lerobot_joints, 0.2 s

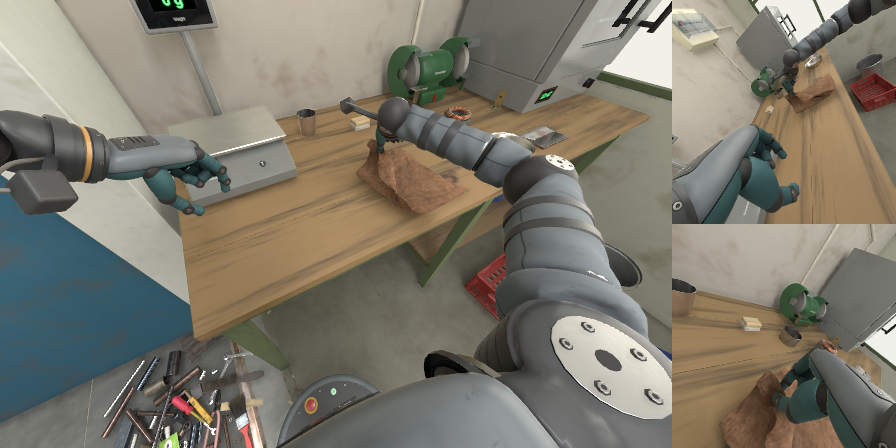R joints 81 59 -78 84 37 -74 81, 583 -410 900, 25 -9 -96, 62 -75 24, 0, tips 18 39 124, 16 57 125, 7 44 63, -10 43 56, -22 42 51. L joints 145 31 -144 103 -7 28 127, 454 31 1003, 9 -19 -98, -42 89 -21, 24, tips 15 -20 124, 15 -74 125, 7 -44 74, -10 -40 66, -21 -40 59. Torso joints 627. Camera 123 -36 1263, 56 -28 -78, -44 -90 0
{"right_j1.pos": 81.1, "right_j2.pos": 59.3, "right_j3.pos": -77.9, "right_j4.pos": 83.9, "right_j5.pos": 37.1, "right_j6.pos": -74.1, "right_j7.pos": 81.4, "right_grip.pos": 0, "right_thumb_x.pos": 17.6, "right_thumb_y.pos": 38.6, "right_thumb_z.pos": 123.6, "right_index_x.pos": 16.0, "right_index_y.pos": 57.1, "right_index_z.pos": 125.0, "right_middle_x.pos": 6.9, "right_middle_y.pos": 44.4, "right_middle_z.pos": 62.9, "right_ring_x.pos": -10.4, "right_ring_y.pos": 43.3, "right_ring_z.pos": 55.9, "right_little_x.pos": -22.0, "right_little_y.pos": 41.5, "right_little_z.pos": 50.8, "left_j1.pos": 144.9, "left_j2.pos": 31.5, "left_j3.pos": -143.6, "left_j4.pos": 102.8, "left_j5.pos": -6.9, "left_j6.pos": 28.3, "left_j7.pos": 126.8, "left_grip.pos": 25, "left_thumb_x.pos": 14.7, "left_thumb_y.pos": -19.7, "left_thumb_z.pos": 124.1, "left_index_x.pos": 14.9, "left_index_y.pos": -73.8, "left_index_z.pos": 125.1, "left_middle_x.pos": 6.5, "left_middle_y.pos": -43.7, "left_middle_z.pos": 73.8, "left_ring_x.pos": -9.9, "left_ring_y.pos": -40.0, "left_ring_z.pos": 65.8, "left_little_x.pos": -21.4, "left_little_y.pos": -39.6, "left_little_z.pos": 59.0, "t1.pos": 627.1}

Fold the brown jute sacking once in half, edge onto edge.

{"right_j1.pos": 77.4, "right_j2.pos": 60.2, "right_j3.pos": -79.4, "right_j4.pos": 80.3, "right_j5.pos": 29.7, "right_j6.pos": -67.4, "right_j7.pos": 82.8, "right_grip.pos": 0, "right_thumb_x.pos": 16.5, "right_thumb_y.pos": 47.5, "right_thumb_z.pos": 120.6, "right_index_x.pos": 18.0, "right_index_y.pos": 47.1, "right_index_z.pos": 121.8, "right_middle_x.pos": 6.8, "right_middle_y.pos": 44.2, "right_middle_z.pos": 63.6, "right_ring_x.pos": -10.6, "right_ring_y.pos": 43.6, "right_ring_z.pos": 55.8, "right_little_x.pos": -21.5, "right_little_y.pos": 41.2, "right_little_z.pos": 50.7, "left_j1.pos": 145.0, "left_j2.pos": 31.5, "left_j3.pos": -143.6, "left_j4.pos": 102.8, "left_j5.pos": -6.9, "left_j6.pos": 28.4, "left_j7.pos": 126.9, "left_grip.pos": 25, "left_thumb_x.pos": 14.8, "left_thumb_y.pos": -19.6, "left_thumb_z.pos": 124.2, "left_index_x.pos": 14.9, "left_index_y.pos": -73.8, "left_index_z.pos": 125.0, "left_middle_x.pos": 6.5, "left_middle_y.pos": -43.8, "left_middle_z.pos": 73.7, "left_ring_x.pos": -9.9, "left_ring_y.pos": -39.9, "left_ring_z.pos": 65.8, "left_little_x.pos": -21.2, "left_little_y.pos": -39.8, "left_little_z.pos": 58.6, "t1.pos": 627.0}
